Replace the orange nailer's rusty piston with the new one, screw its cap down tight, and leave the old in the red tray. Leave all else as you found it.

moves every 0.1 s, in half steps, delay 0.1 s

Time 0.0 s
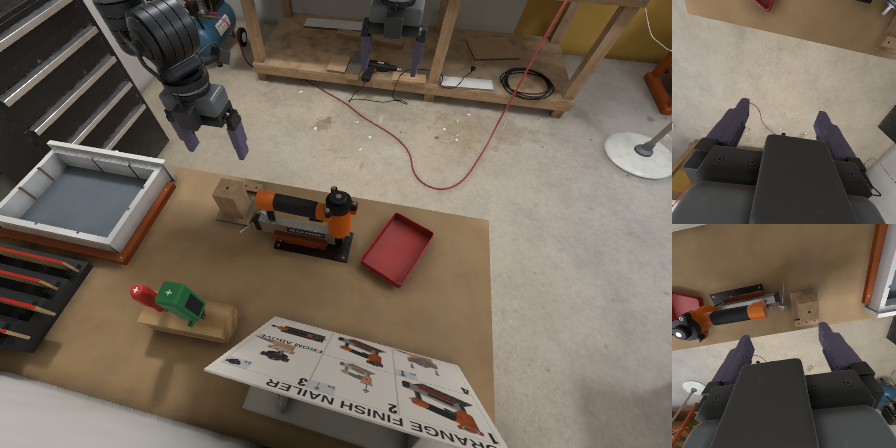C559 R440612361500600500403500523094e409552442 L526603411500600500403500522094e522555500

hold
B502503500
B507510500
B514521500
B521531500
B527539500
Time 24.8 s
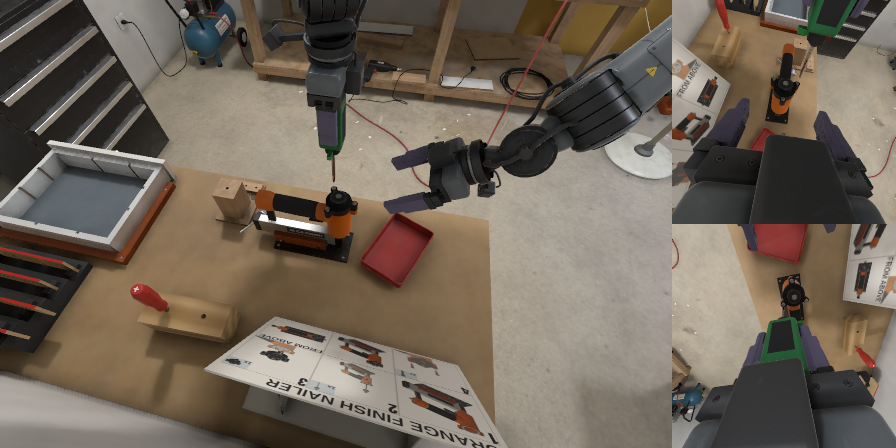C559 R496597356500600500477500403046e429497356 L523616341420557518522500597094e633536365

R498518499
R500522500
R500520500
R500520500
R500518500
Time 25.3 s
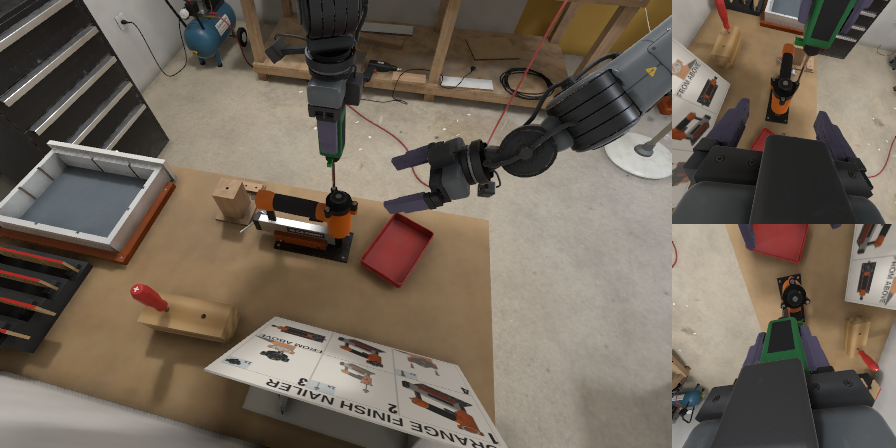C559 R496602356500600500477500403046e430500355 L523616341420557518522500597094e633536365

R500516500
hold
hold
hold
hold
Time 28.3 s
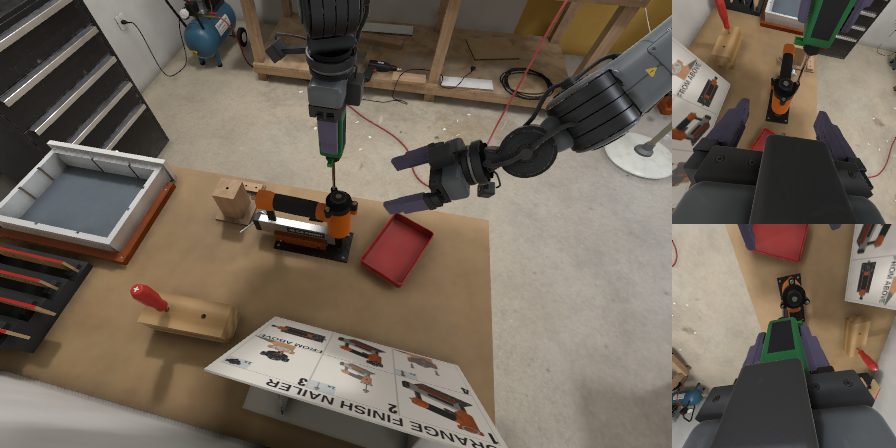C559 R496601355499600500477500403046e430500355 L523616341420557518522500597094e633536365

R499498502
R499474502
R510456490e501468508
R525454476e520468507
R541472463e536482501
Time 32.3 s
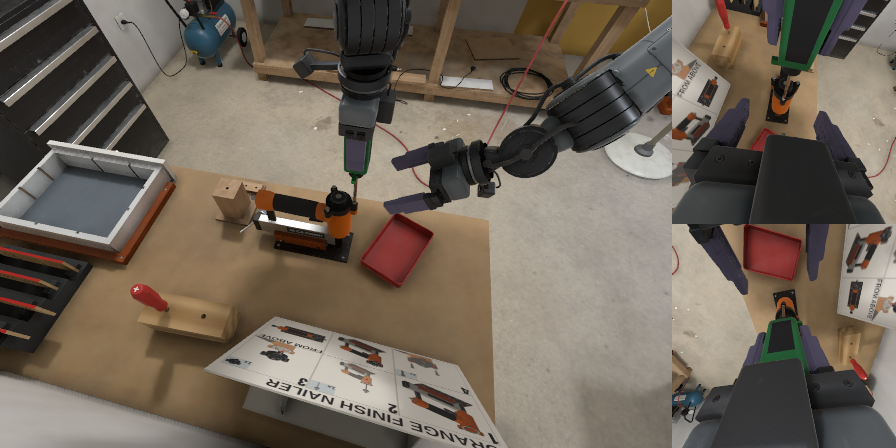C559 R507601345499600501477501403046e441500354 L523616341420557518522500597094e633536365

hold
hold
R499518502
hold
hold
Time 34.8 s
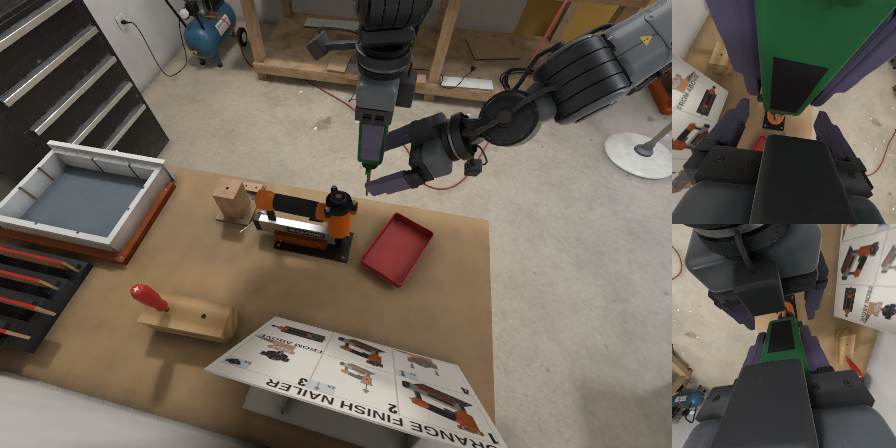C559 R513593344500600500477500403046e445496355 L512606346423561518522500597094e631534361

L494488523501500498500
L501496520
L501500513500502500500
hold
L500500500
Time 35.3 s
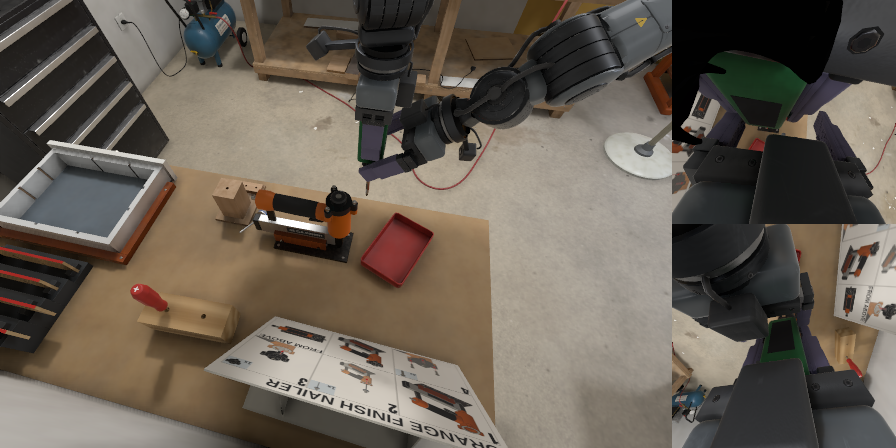C559 R513593344500600500477500403046e445496355 L512604350423562518523500597094e632534361

hold
R497498500
R477496505 L499500492
R451492510 L496502485
R426488511 L494506488497500490500
R410484512500502500500 L495512494495500479500
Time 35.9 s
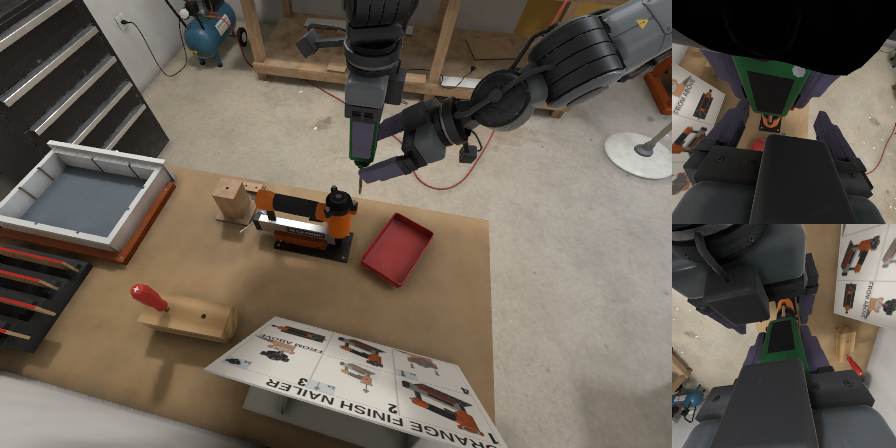C559 R503592346500600500477500403046e435495355 L511605348425564518523500597094e630534359

R402482504500508500500e406480522 L491518496494500471500
R400480493502512501500e407480527 L491524496493500465500
R402480482502516501500e412486531 L489524495492500463500
R405478475500520500500e417488534 L491522496492500463500
R405478467500522500500e425490537 L491522496491500461500
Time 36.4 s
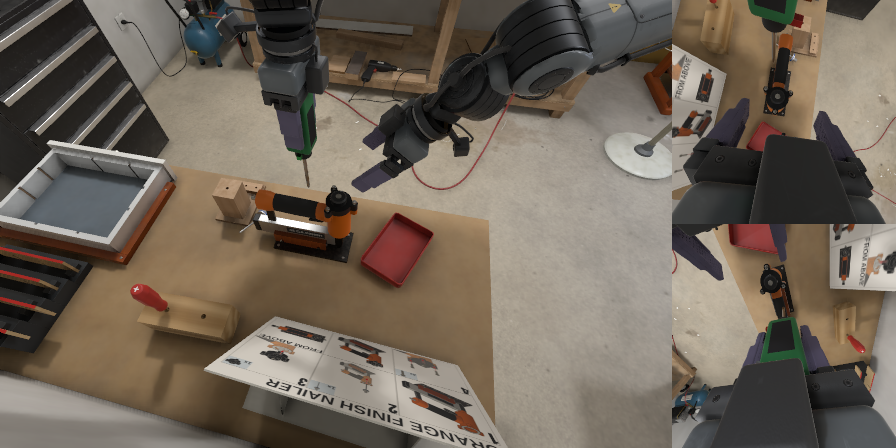C559 R476587344500600500465500406046e410491363 L509610347449585512523499597094e616534345

R407478466502522501500e431492539 L492520494491500461500
R409478465500522500500e438494539 L492520494491500461500e397482434
R415478467500520500500e449482540 L492520494491500461500
R431484473499516502500e471472534 L492520494493500461500e380476447
R452488481499512502500e483480524 L491520496492500463500e372462456
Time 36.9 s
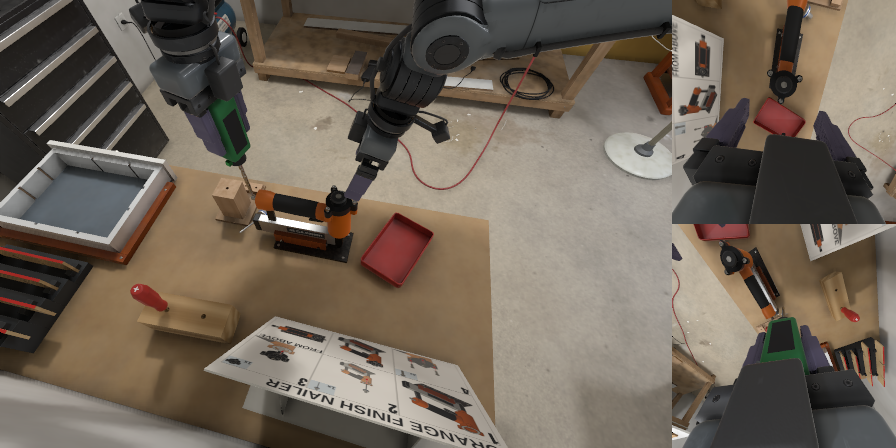C559 R454582336500600500449500414046e395487374 L507616346479598505523500597094e588530328

R475492490500506500500e489492512 L483532500493500468500e372460466
L473546503495500477500e388486482
L470548504e423512495
L477542505500500497500
L488522504
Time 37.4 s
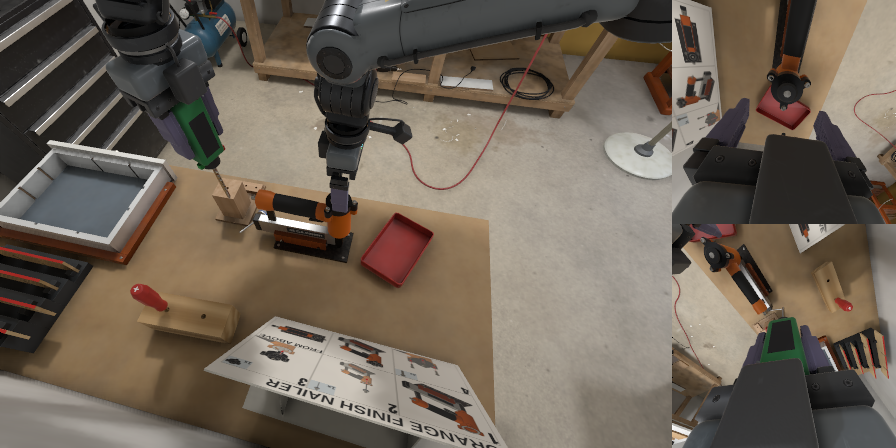C559 R449581334500600500446500416046e394486376 L501626346500600500523500597094e563528324

L494506501500500500500
hold
hold
L499518504500500500460
L498534506500500500460
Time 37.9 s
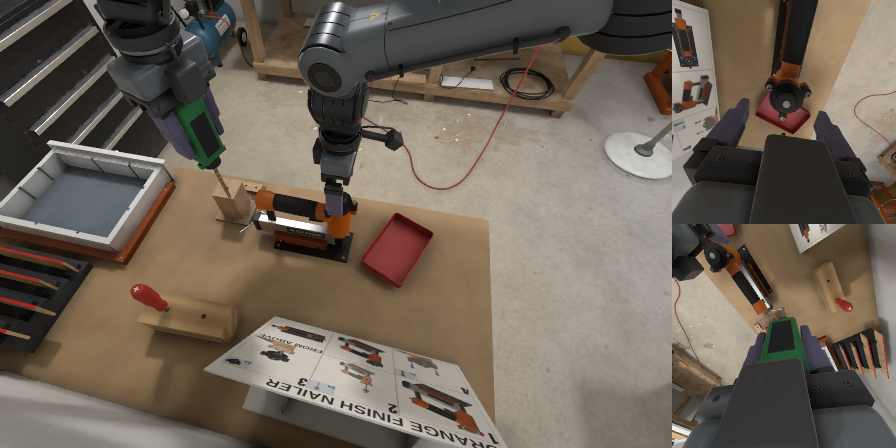C559 R449581334500600500446500416046e394486376 L499629347500600500522500597094e562530324

L497536505500500500460
L499530502
L500518500
L500506500500500500465
hold
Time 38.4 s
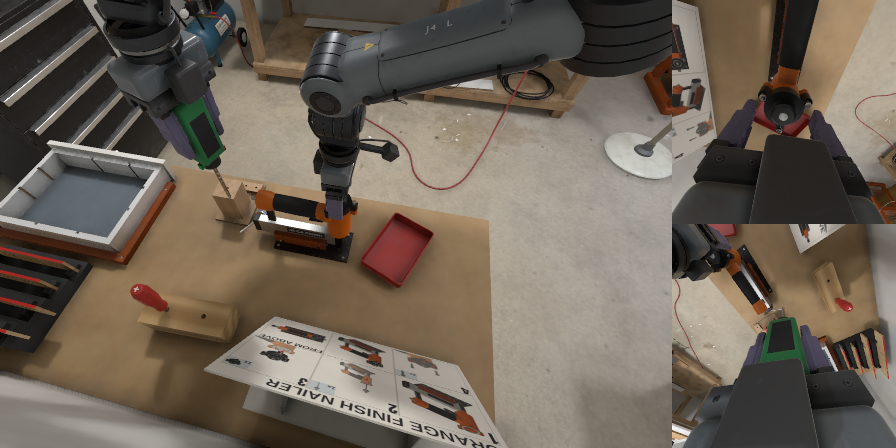C559 R449581334500600500446500416046e394486376 L499636348500600500522500597064e560534325

L498500499
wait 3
L500500500500500500460
L500500500500500500460
L500500500500500500460
hold
hold
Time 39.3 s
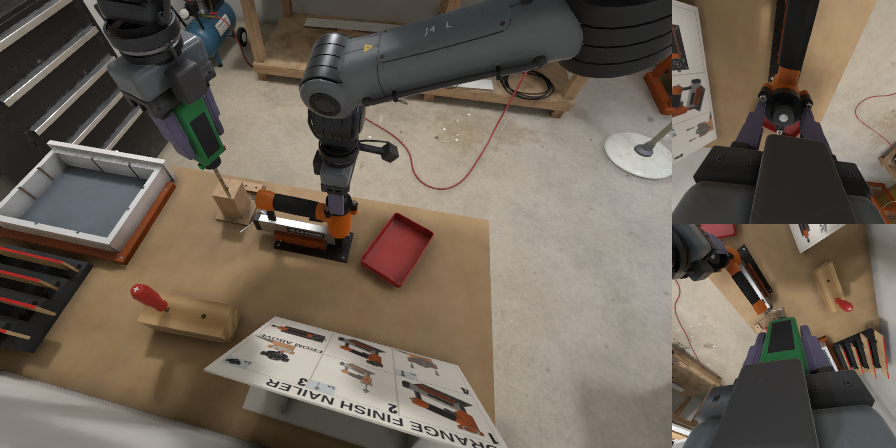C559 R449581334500600500446500416046e394486376 L499636348500600500522500597041e560534325

L500500500500500500460
hold
hold
L500496500
L500490500
L501488498
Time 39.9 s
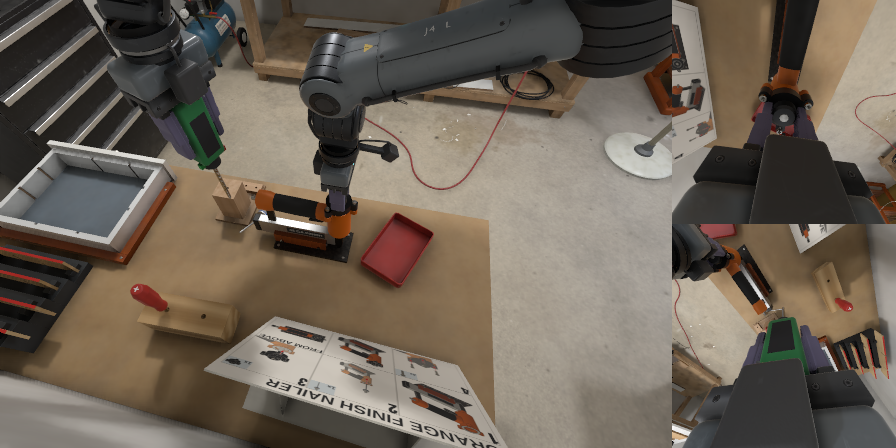C559 R449581334500600500446500416046e394486376 L499635348500600500523500597033e560534325

L501490498
L498492499
hold
L500498500
hold
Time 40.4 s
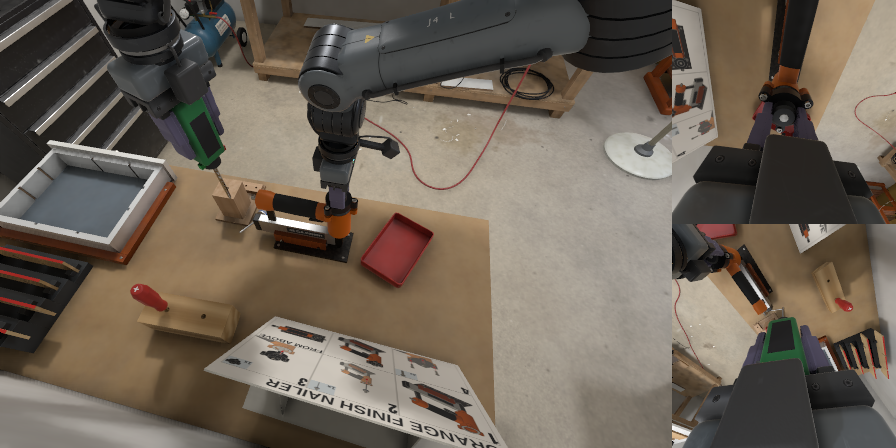C559 R449581334500600500446500416046e394486376 L499634348500600500522500597033e561533325

L500498500
hold
L500498500
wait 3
L500470497
L501450491
L511480461
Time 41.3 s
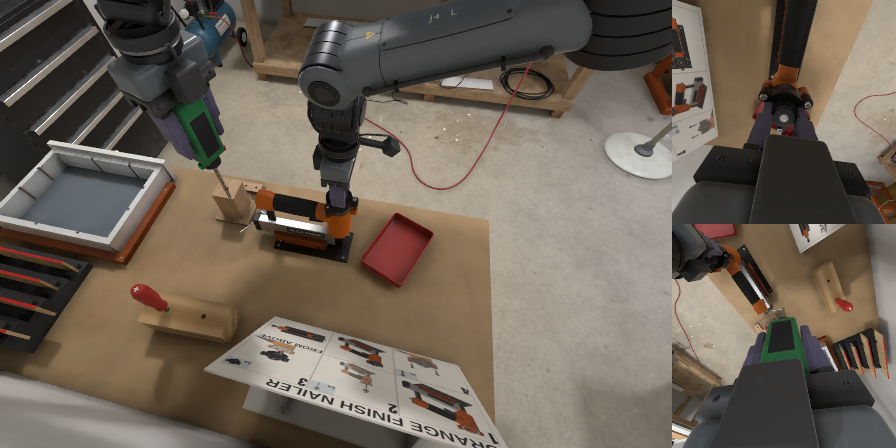C559 R449581334500600500446500416046e394486376 L499628347500600500523500597033e562529324

L521526432e526500501
L523554419e528514502
L522568417e519524504
L525588427
R499498502 L521596439
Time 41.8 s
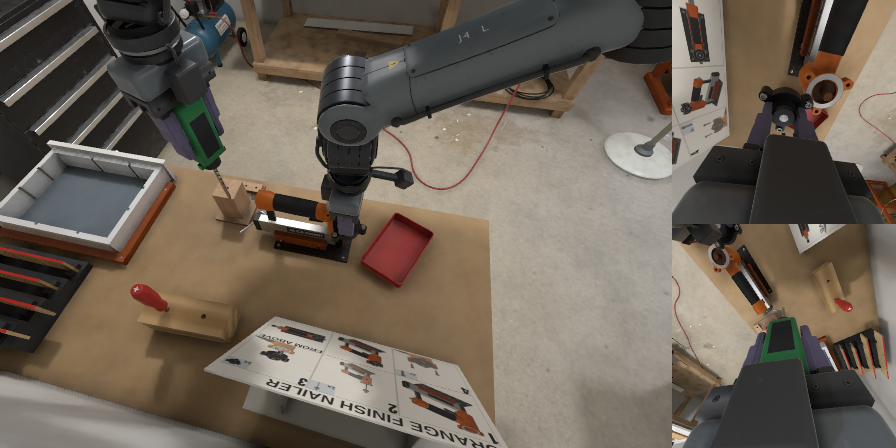C559 R450581334500600500446500416046e394486376 L505642326500600501522499597033e567534325

L513604458
L507602466
L505606476e468560517
L504604483e466560520
L501584491e471552521
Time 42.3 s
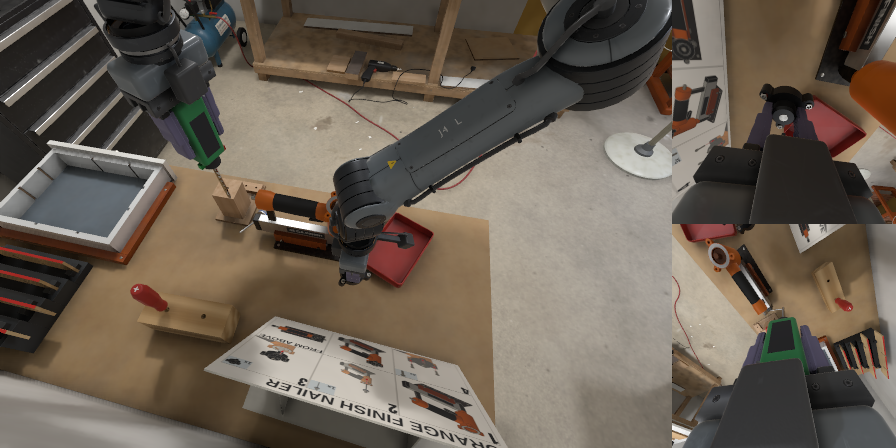C559 R449581334500600500446500416046e394486376 L507668318501600500522499597033e560551329

L501562496e477540518
L500542497e484528513
L498526499e489518509
L498512499
hold
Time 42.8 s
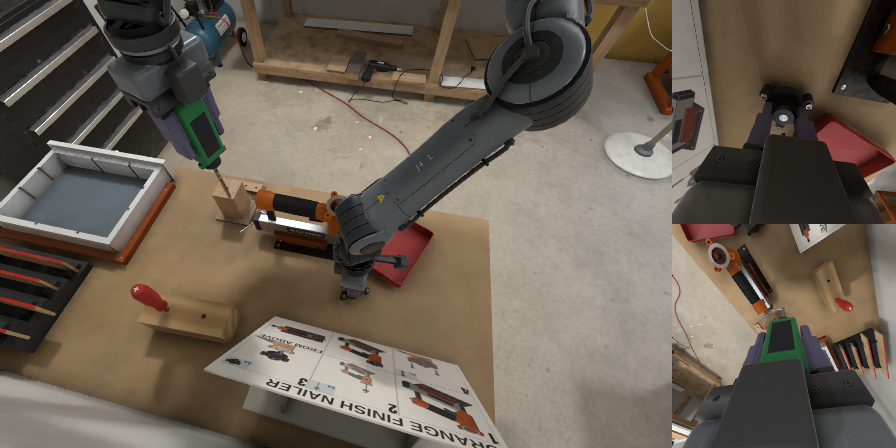C559 R449581334500600500446500416046e393486376 L507681317501600500523499597033e556557333

hold
hold
L503508500499500502513
hold
hold
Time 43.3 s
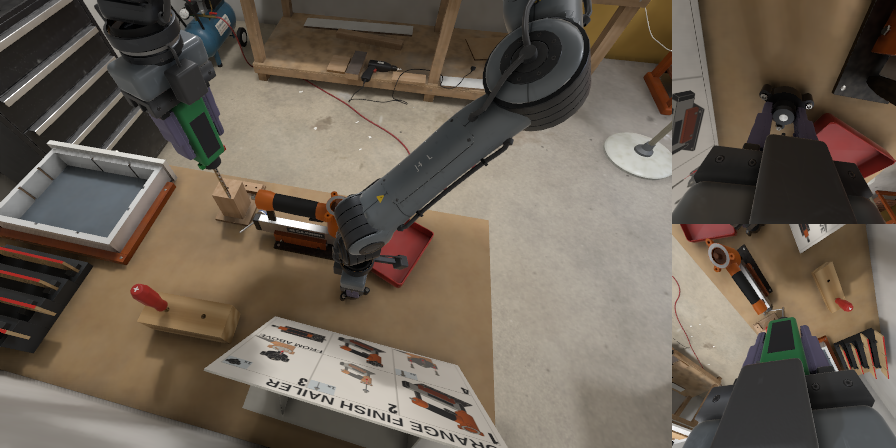C559 R449581334500600500446500416046e393486376 L507681317500600500523500597033e556557332

hold
hold
hold
L498494499
L500470500
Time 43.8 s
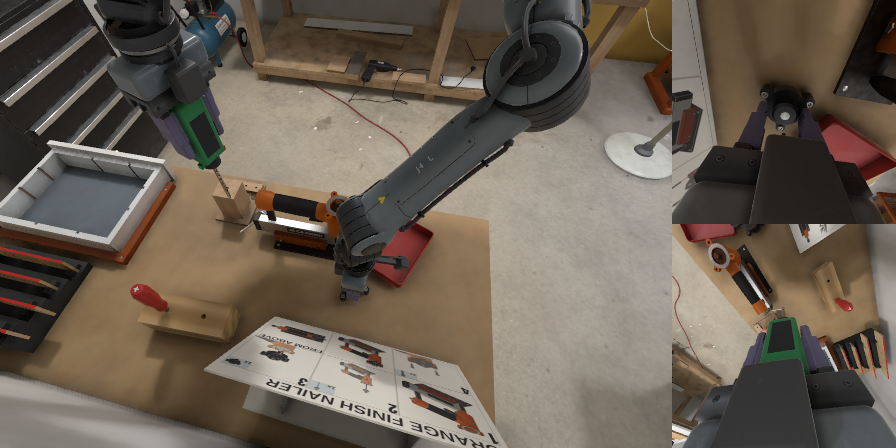C559 R449581334500600500446500416046e393486376 L507681317500600500523500597046e556558333

L500442500
L500418503504502505500
L501406508506504512500e562436478
L503420517509506521500e575446487
L503442524514508529500
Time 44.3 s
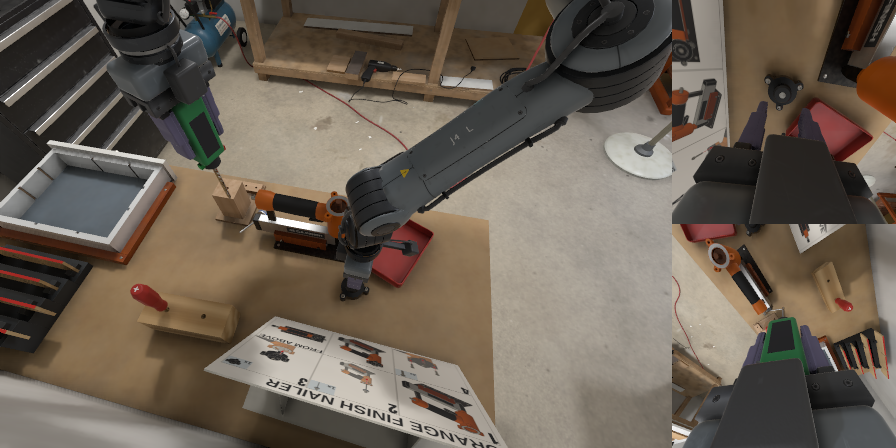C559 R449581334500600500446500416046e393486376 L508661319491599504525499597046e570544328

L502456528515508535500
L502460528515508535500
L505462528516510536500
L503460527516510536500
L505460528515510535500
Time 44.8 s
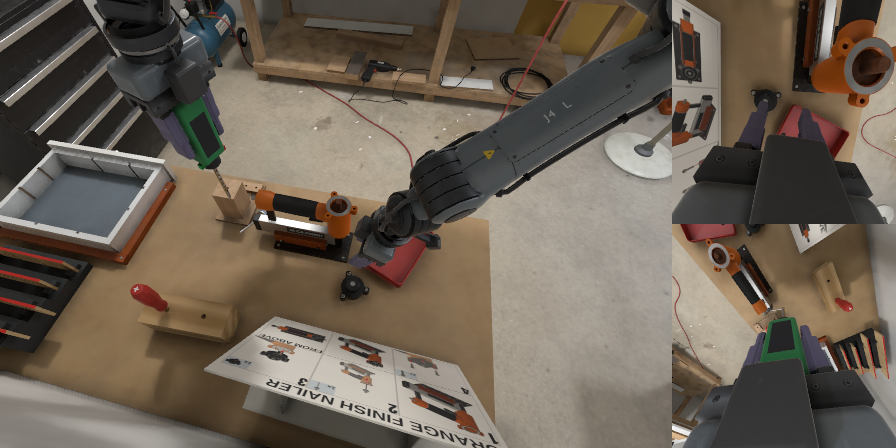C559 R449581334500600500446500416046e393486376 L509649326461590520535495594046e593541332

L505460528515510535500
L505458528515508535500
L503458527515508535500e544496524
L505458528516510536500
L505458528515510535500
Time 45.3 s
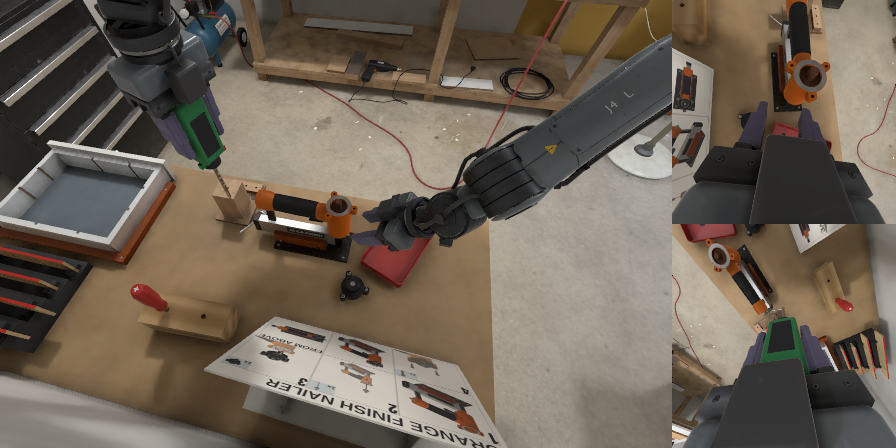C559 R449581334500600500446500416046e393486376 L510636335435566537546495589046e606540339

L498466530515508535500
L487476532515508535500
L470492532512508528500
L458508532509506521500
L456516530507504517500
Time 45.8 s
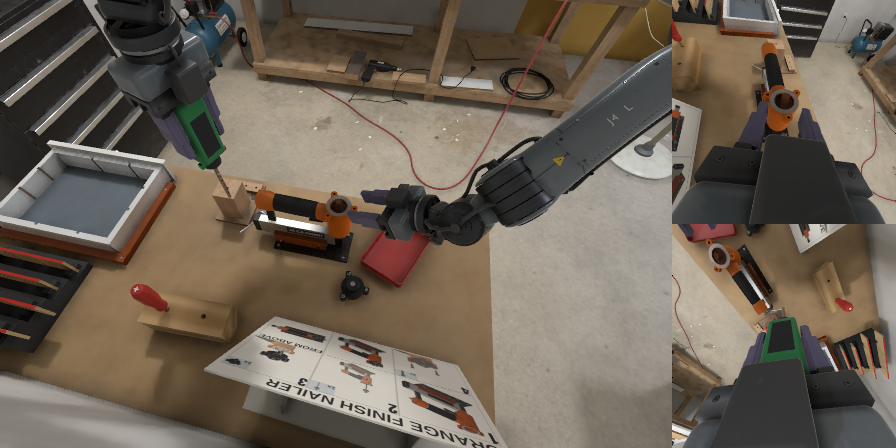C559 R449581334500600500446500416046e394486376 L505633343424544548552498585046e607547342

L460518528505502513500
L464516523505502511500
L467514519503502510500
L479510512503502507500
hold
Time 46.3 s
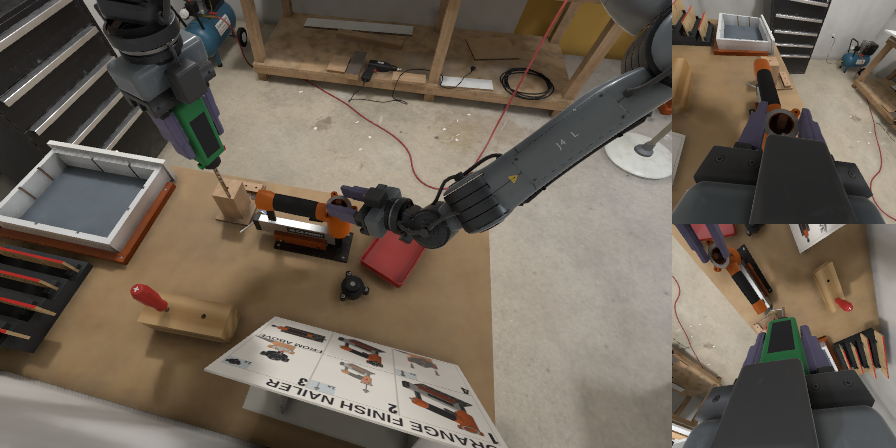C559 R449581334500600500446500416046e394486376 L496637349421534551555500584046e601556342

hold
hold
L500498500500500500460
L500500500500500500460
L501500498498500499460
hold
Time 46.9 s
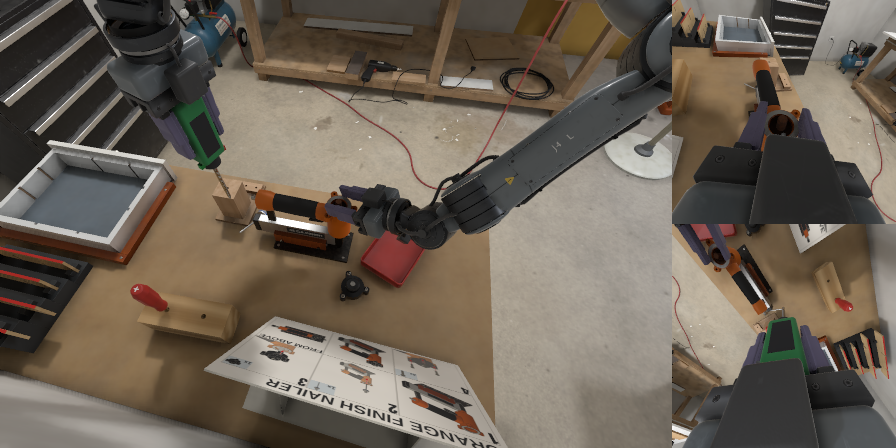C559 R449581334500600500446500416046e393486376 L496637349421534551555500584036e601556342

L500500500500500500464
hold
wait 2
L498498499
L498480499
L501460498e515474496
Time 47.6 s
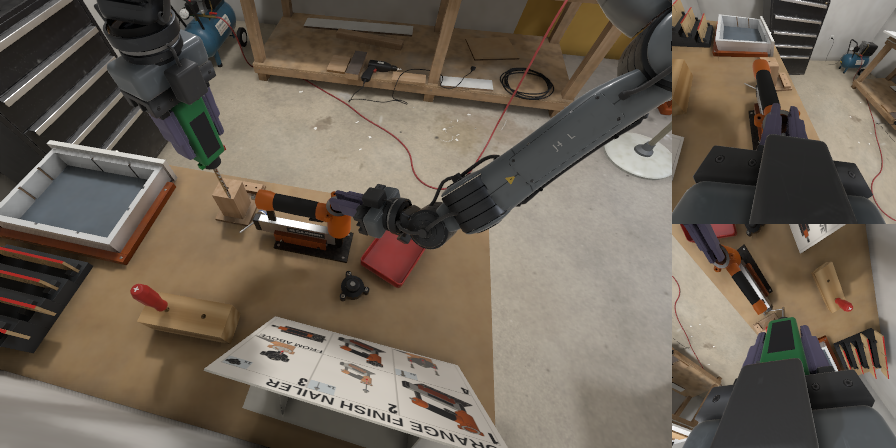C559 R449581334500600500446500416046e393486376 L496636349421534551555500584012e602555342

L501442498e522464496
L501428498
L500410500
L500400500
L506404502497504498500
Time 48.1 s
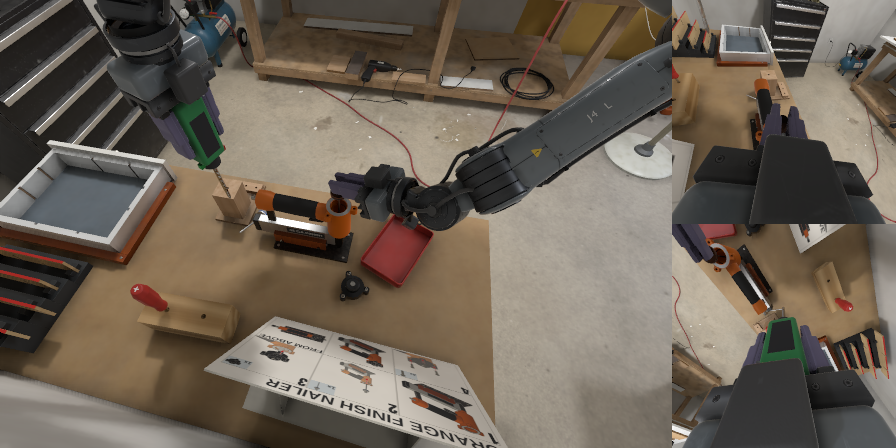C559 R449581334500600500446500416046e393486376 L496614349421535551554500584012e610544342

L517418504491508496500
L529460508483514493500
L539504511475518490500e508458499
L544522511472518488500
L546524511470520486500
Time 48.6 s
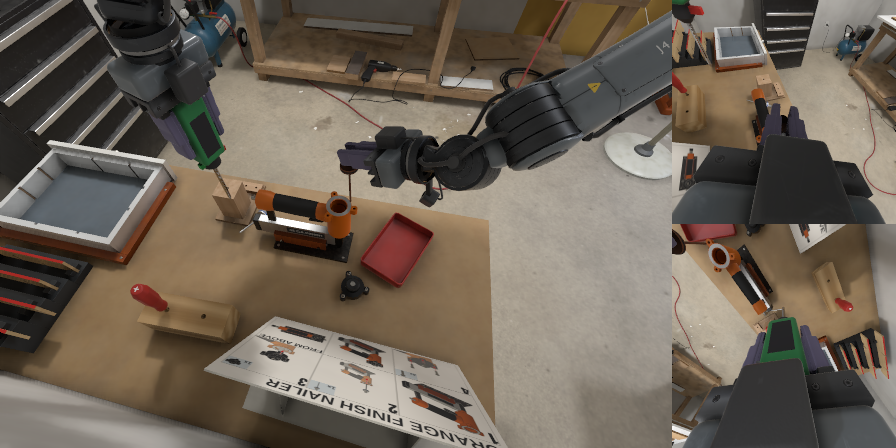C559 R449581334500600500446500416046e393486376 L503605351429548553563509577012e615532343

L546526511470520486500
L545524512472520488500
L545524510472520488500
L546524508470520486500
L545522510470520486500
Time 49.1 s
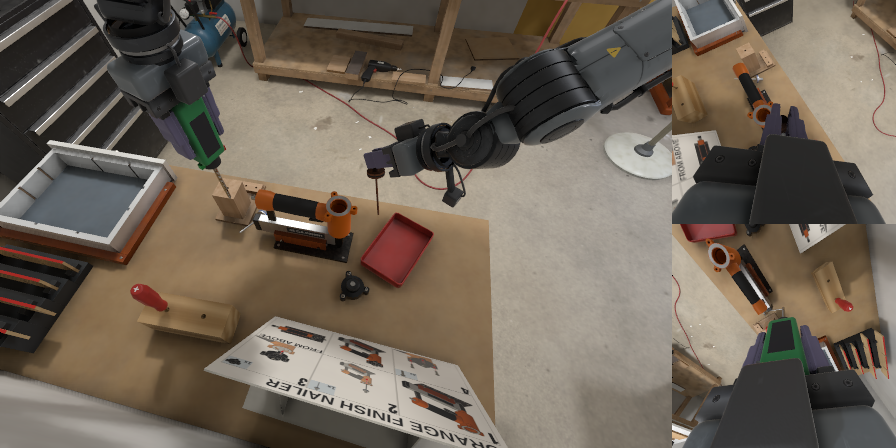C559 R449581334500600500446500416046e393486376 L516612353446569548578520559012e617526344

L545524510470520486500
L543530506472518488500e503486500
L538538505472518488500
L532548503470520486500
L528558502470520486500
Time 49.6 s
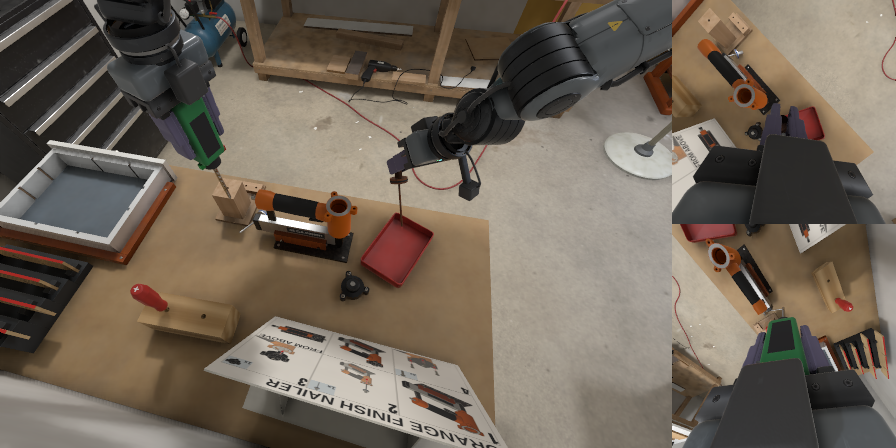C559 R449581334500600500446500416046e393486376 L529622355465588532591524535012e617524344

L523568502470518486500
L520574499470518486500
L518578498470518486500e476548488
L517578497472518488500
L518576498472520488500
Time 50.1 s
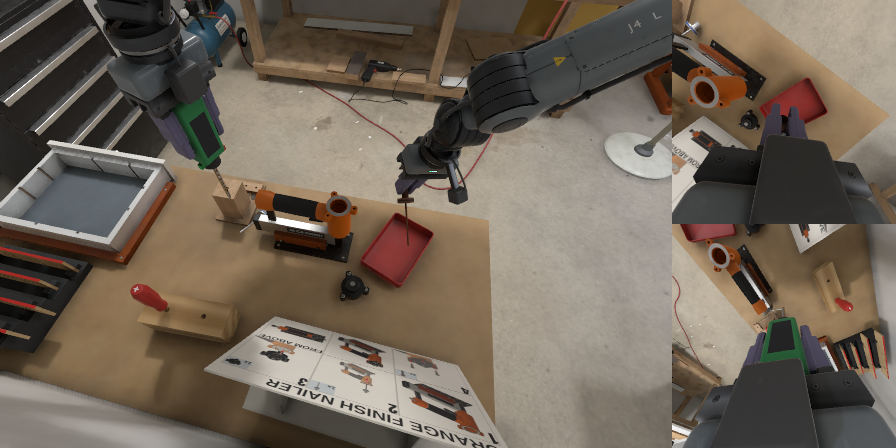C559 R449581334500600500446500416046e394486376 L534641355479597514597519514012e611534340

L518576496470520486500e480558501
L517576497469518488500e480564508
L517576500469518488500e484564513
L515574496471518489500e489564519
L515570496474518489500e493562524
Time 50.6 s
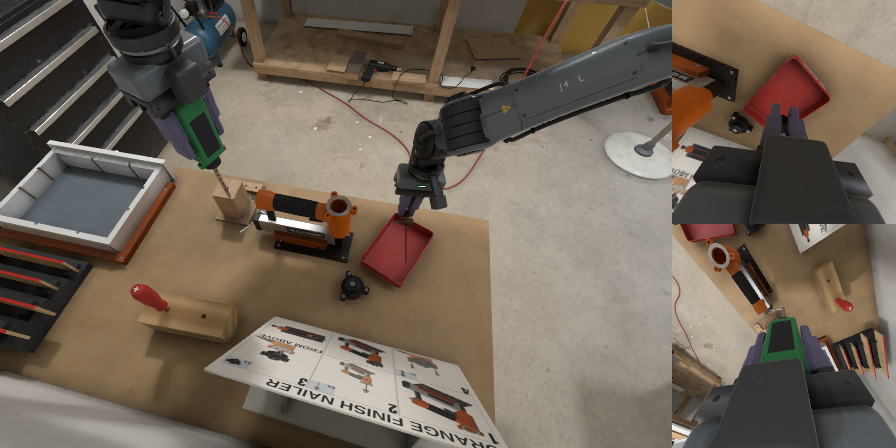C559 R449581334500600500446500416046e394486376 L539662354491599489599508492012e605551342

L512554496478514489500e497550525
L508538499483510493500
L506520499
L501506498497502500500
hold
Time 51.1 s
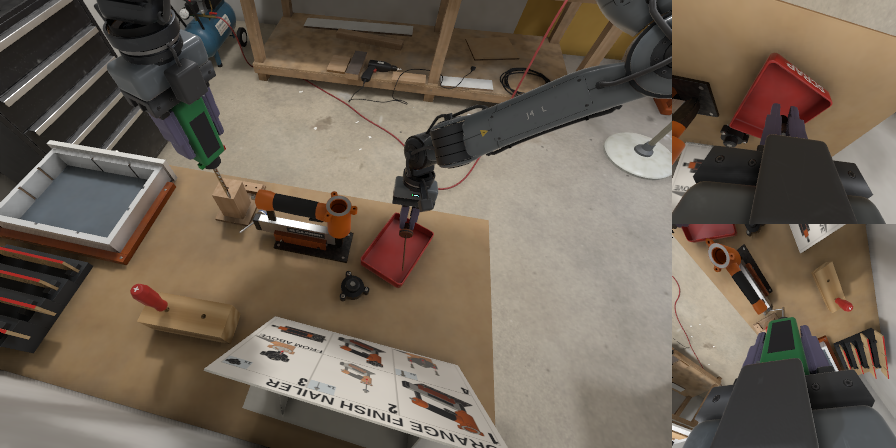C559 R449581334500600500446500416046e393486376 L541673354496597475598500481012e604558345

hold
L499518502e502516511
L500536503e502528518
L499544504e494528513
L499540502
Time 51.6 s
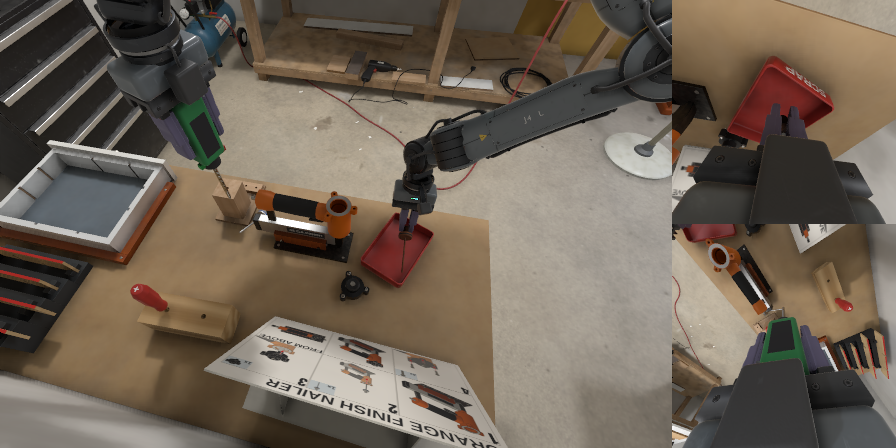C559 R449581334500600500446500416046e393486376 L541680354495597475598500481012e604563348

L498530499
L500520500
L500510500
L500504500
hold
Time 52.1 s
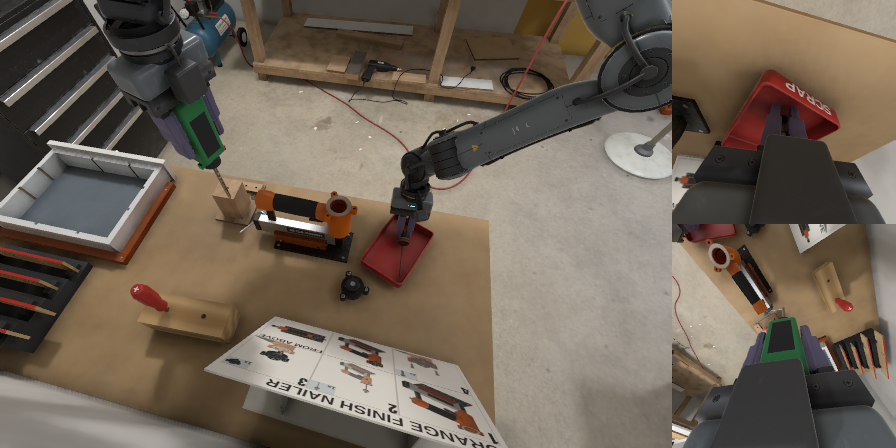C559 R449581334500600500446500416046e393486376 L541684354495596474598500481012e602565348

hold
L500504500501502498518
hold
L500504500502500501500
hold
hold
